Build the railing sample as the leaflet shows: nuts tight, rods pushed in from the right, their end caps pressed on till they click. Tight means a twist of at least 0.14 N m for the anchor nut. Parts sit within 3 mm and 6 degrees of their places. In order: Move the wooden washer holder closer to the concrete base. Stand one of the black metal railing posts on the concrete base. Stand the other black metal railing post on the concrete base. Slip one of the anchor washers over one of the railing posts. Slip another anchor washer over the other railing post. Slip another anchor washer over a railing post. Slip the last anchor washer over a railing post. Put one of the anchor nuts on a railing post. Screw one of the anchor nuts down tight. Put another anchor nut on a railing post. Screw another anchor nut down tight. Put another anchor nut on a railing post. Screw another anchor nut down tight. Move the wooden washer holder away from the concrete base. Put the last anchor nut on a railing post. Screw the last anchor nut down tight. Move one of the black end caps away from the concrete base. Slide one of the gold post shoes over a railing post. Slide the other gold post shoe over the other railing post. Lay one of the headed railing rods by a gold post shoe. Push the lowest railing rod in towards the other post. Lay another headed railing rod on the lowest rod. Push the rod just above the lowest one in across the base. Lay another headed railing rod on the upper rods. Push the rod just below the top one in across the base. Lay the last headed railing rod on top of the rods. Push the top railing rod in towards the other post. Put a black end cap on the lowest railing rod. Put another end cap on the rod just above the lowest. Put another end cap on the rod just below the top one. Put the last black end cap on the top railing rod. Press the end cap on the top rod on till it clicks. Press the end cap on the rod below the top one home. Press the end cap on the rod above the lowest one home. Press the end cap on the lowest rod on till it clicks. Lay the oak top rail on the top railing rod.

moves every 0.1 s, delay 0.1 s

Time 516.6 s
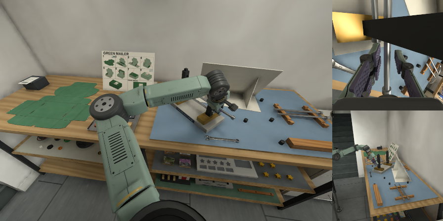C542 R570602371540581542566443548026e459566323

R497494497
R494486493
R488476487
R484469484
R480469490
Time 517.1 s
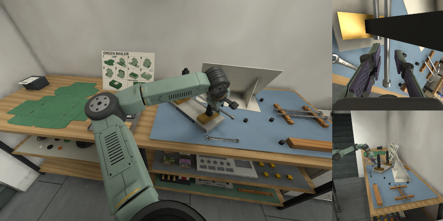C542 R568598369540581542566442548026e456563321

R477472498
R475484515
R474495530
R477500533
R480500528
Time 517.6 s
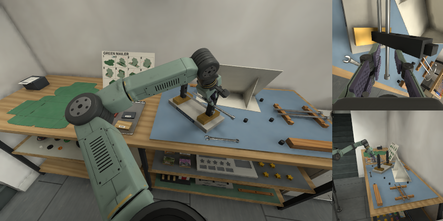C542 R555585372540581542566442548026e449561315

R485500521
R490500514
R494500508
hold
R499500501
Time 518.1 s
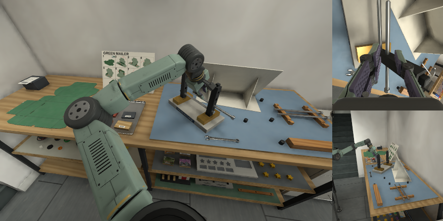C542 R548585382540581542566443548026e448563315

hold
hold
hold
R504506503
R508514507
R511523511
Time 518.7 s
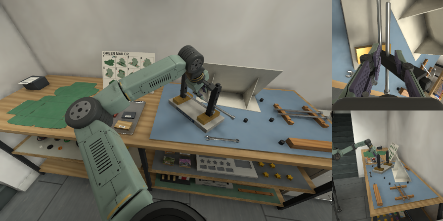C542 R548587383540581542566443548026e448563315

R513528514
R513526514
R511520511
R507514507
R504509504
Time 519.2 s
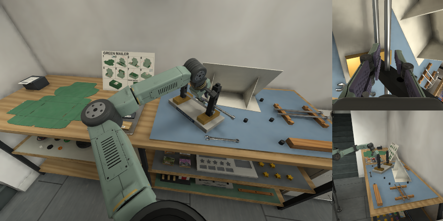C542 R555600390540582542566443548026e453569320

R502504502
hold
R500500500
R500500500500500500473
hold
hold
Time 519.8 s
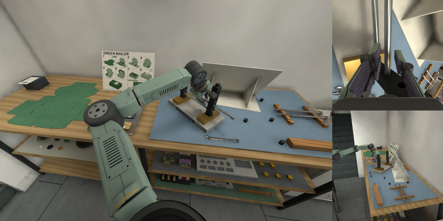C542 R555601391540581542566443548024e454570321

hold
hold
hold
hold
hold
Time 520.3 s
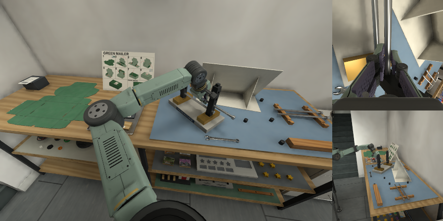C542 R555601391540581542566443548011e454570321

hold
hold
hold
hold
R496500506
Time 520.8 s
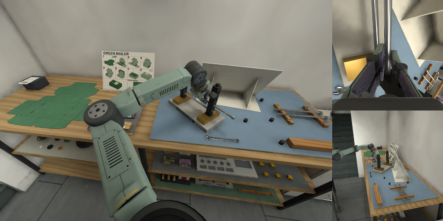C542 R555601391540581542566443548010e454570321

R491500512
R487500518499500499500
R485500521499500499500
R486500519
R488500516499500500500
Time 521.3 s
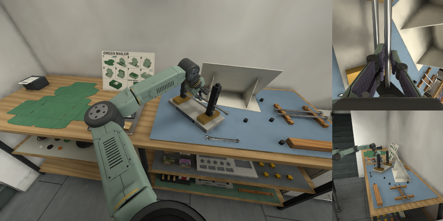C542 R550601399541582541566443549010e454571321

R491499512
R494499509
R497499505
R496499505
R496499505501500499500
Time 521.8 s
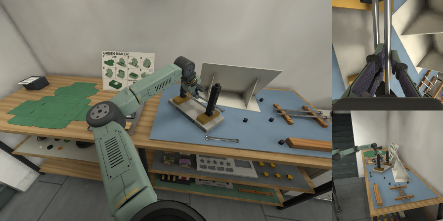C542 R547602403541582539566444549010e455572321

hold
hold
R500500501
R503500496
R505500492
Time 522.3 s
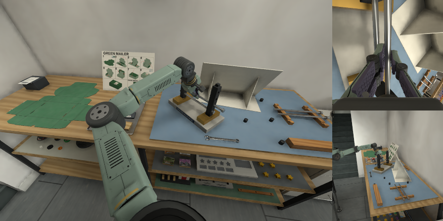C542 R547602403542582540566443549010e455572321

R507499490e501502501
R506500493
R503500497
hold
hold
hold
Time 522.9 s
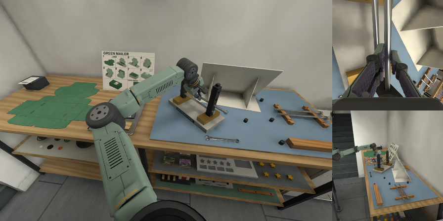C542 R549602399542582540566443549010e454573321

hold
R497500503
R494499506
R493499507
R494499507
R495500507500501500500
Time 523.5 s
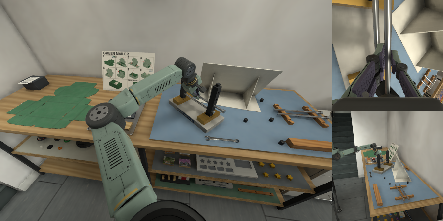C542 R547601402542582540566443549010e454573321

R496500506
R497500504
R497500504
R497500504
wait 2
R500501500
R503501496
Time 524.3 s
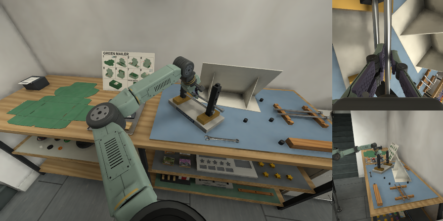C542 R546601403542582539566443548010e455573321

R507501491500500500500
R508501489
R506501493
R502501497
hold
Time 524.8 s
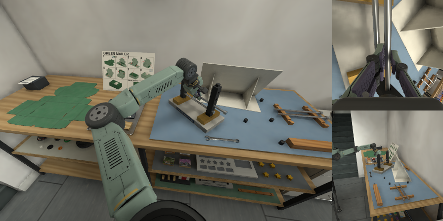C542 R549602400542582540566442548010e454573321

hold
hold
R498501504
R496501507
R495501509
R495501508
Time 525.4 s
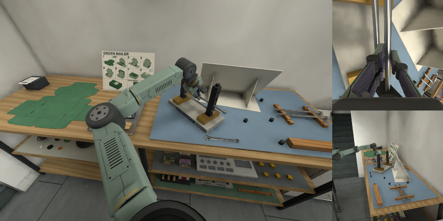C542 R548602400542582539566443548010e454573321

R495501507
R496501506501500501500
R497501505
R496501506
hold
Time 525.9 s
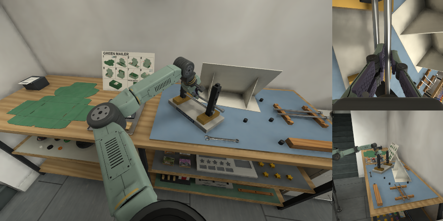C542 R547602403542582539566443549010e455573322

hold
R499500501
R502500496
R505500492
R508500489
R506500493
R503501497
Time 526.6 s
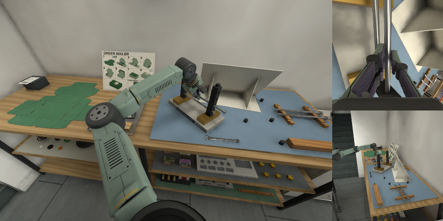C542 R549602400542582540566443548010e454573321

hold
hold
hold
R497501503
R495501506
R493501508
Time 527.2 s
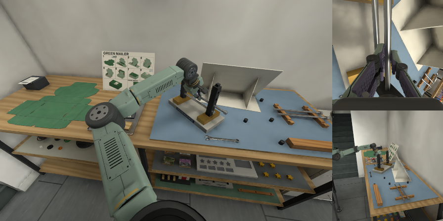C542 R549602400542582540566443548010e454573321

R493501508
R494501507
R495501506
R496501505
hold
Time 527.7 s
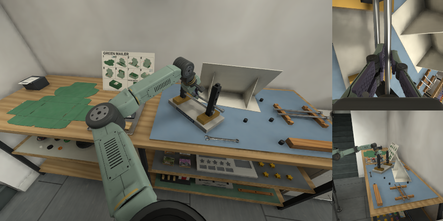C542 R546602403542582539566443549010e454573321

hold
R500500501
R503500497
R507500493
R509500490
R506500493
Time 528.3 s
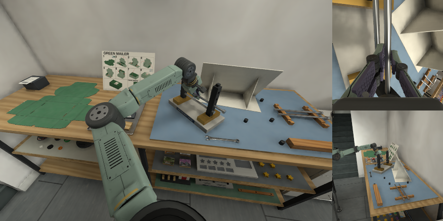C542 R548602401542582540566443548010e454573321

R502501497
hold
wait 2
R498500503
R496500507500501501500
R495500509
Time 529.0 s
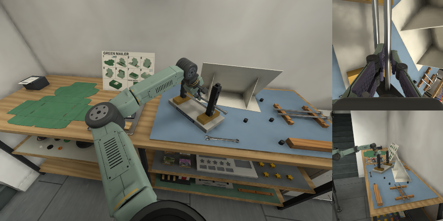C542 R549602400542582540566443548010e454572321

R495499509
R495499508501500500500
R497499506
R496500505
R496500505
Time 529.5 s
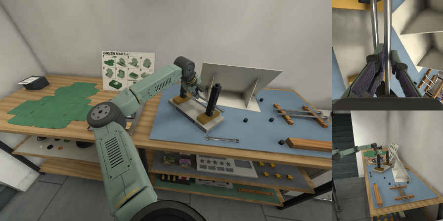C542 R547601403542582539567443548010e455573322

hold
hold
R499500501
R501501496
R504501491
R507501489
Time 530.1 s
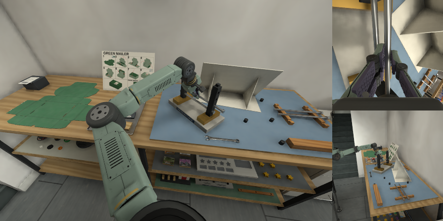C542 R547602402542582540567443548010e455573321

R506501493
R503501497
hold
hold
hold
R497500503
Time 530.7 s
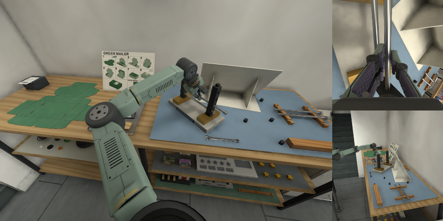C542 R549602400542582539567443548010e454572321

R495499506
R493499507500499500500
R493499507
R494499506
R496499505
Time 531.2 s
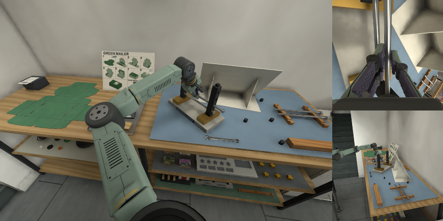C542 R546601403541582540566443548010e454572321

R497499503
hold
hold
hold
R496500506
R491500512
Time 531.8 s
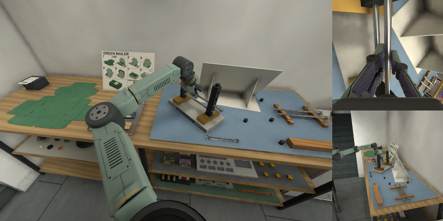C542 R545601404541582540566443548010e454572321

R488500516
R489500516
R491500513
R493500509
R497500504
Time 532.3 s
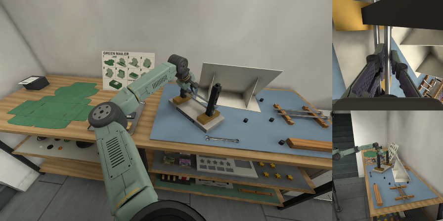C542 R540601411541582540567443548010e456573322

R498500502
hold
hold
R499500502500500500515
hold
hold
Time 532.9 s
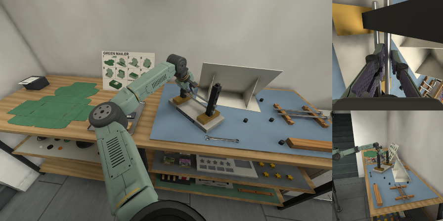C542 R539601413541582540566443548015e456573322

hold
hold
hold
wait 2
R496494497
R493486493
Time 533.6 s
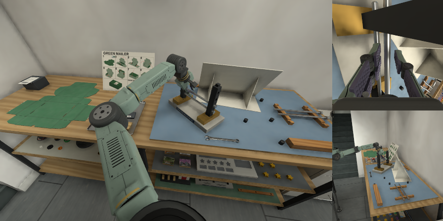C542 R539601413542582540567443548025e456573322

R490473488
R489463484
R492455483
R496451483
R499453482
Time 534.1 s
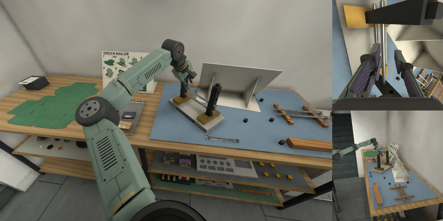C542 R535583405542582540566443548026e452565318

R498455481
R497463482
R498472483
R499483487
R499489492
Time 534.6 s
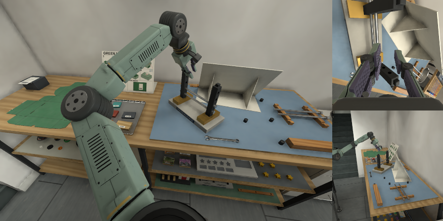C542 R534563395541582540566443548026e451554314

R499496496
hold
hold
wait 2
B500498500
B501495500
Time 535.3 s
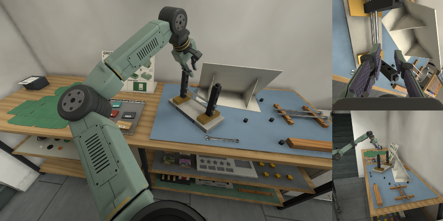C542 R533561394541582540567443548026e450552313

B501491500
B501487500
B501483500
B502479500
B502476500
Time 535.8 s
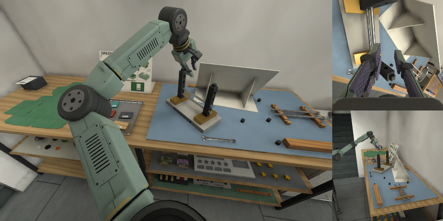C542 R533561394542582540566443548026e450552314

B502474500
B503471500
B503468500
B503465500
B503464499
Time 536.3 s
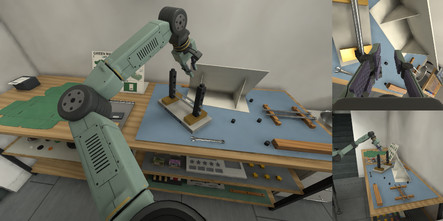C542 R533561394542582540566443548026e450552313

B504461500
B504460500
B503459500
B503458500
R500499500 B504456500
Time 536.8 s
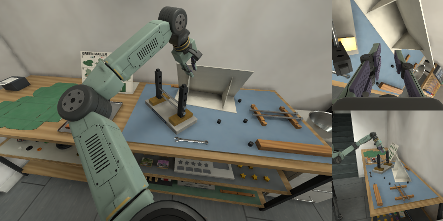C542 R533561394542582540567443548025e450552313

B504456499
B504456499
B504457500
B504458500
B504458500
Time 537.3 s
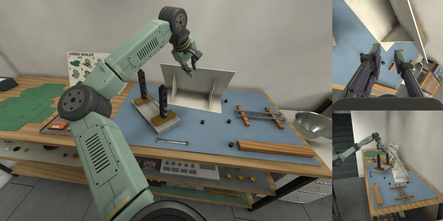C542 R533561394541582540567443548026e450552314

B504458500
B503460500
B503463500
B503464500
B503467500
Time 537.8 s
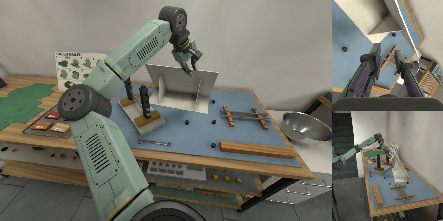C542 R533561394542582540567443548026e450552314

B503469500
B503472500
B502475500
B502478500
B502482500
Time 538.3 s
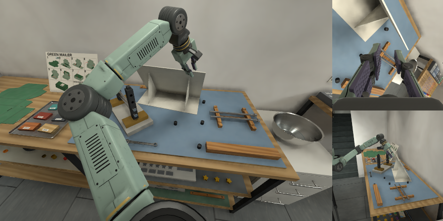C542 R533561394541582540567443548026e450552313

B501485500
B501489500
B501492500
hold
hold
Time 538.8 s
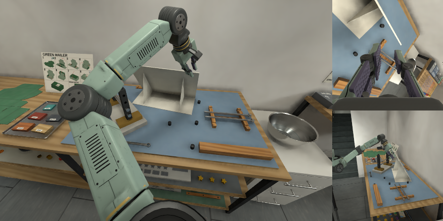C542 R533561394541582540567443548026e450552314

hold
hold
hold
R507504498498498501504
R517509496496496501500
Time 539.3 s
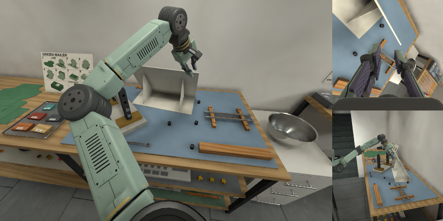C542 R533561394541582540567443548026e450552313

R530515494493493502500
R541520492491490503500
R547524491490489504500
R548525491490489505500
R547525492490488505500
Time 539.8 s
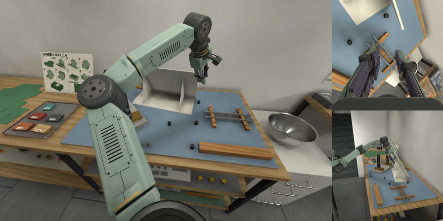C542 R551570390532589533561454565030e463548320

R547526491491488505500
R545527491491488505500
R546528491491488505500
R545529492492488506500
R544531492493488506500
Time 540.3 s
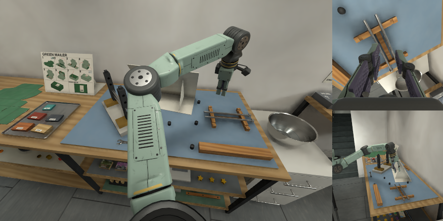C542 R576585386517596521547473584029e490546329

R542532492494488506500
R542533492493488506500
R541534492494488507500
R539536492494488507500
R534533494495489506500
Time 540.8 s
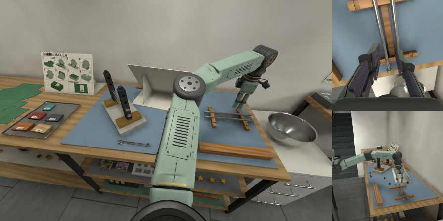C542 R600603381500600509528491596030e523554330

R528529495497491505500
R521522496498493504500
R513514498499496503500
R506507500500498502500
R503503500
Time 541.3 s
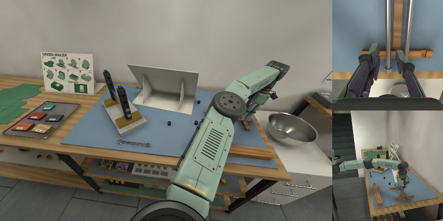C542 R613617378490599501513500599029e549564322

hold
hold
hold
R496504501
R492508501
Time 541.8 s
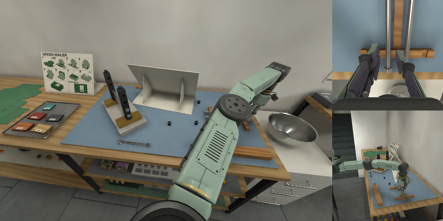C542 R614618378489599502513500599030e551565321

R489514502
R488519502
R491519502
R496515501
R499511500
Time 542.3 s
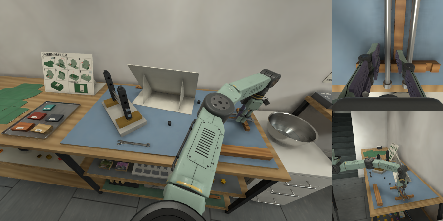C542 R609626379489599502513500599029e542567326

R499507500
hold
R500501500
R500500500499500500470
hold
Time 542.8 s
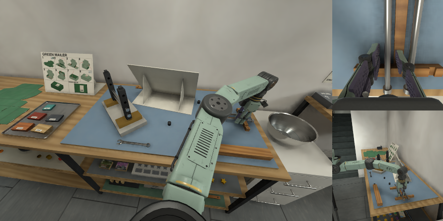C542 R609629380489599502513500599029e541568327

hold
hold
hold
hold
hold
